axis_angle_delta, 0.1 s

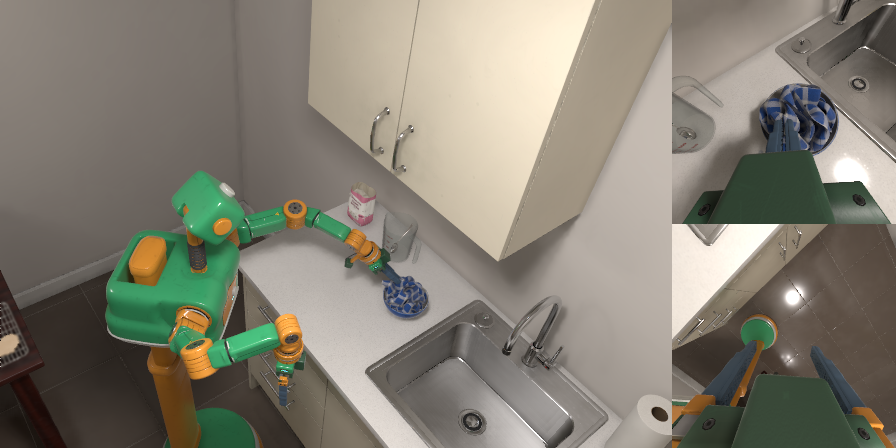R 347 -252 263, 0 0 -100, 0 -100 0, 80. L 600 274 120, 64 11 -76, 18 -98 1, 3. Camera 493 -1044 1597, -6 72 -69, 99 14 7

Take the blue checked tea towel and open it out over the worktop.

right position: 0.0 0.0 0.0
left gripper: 0.5
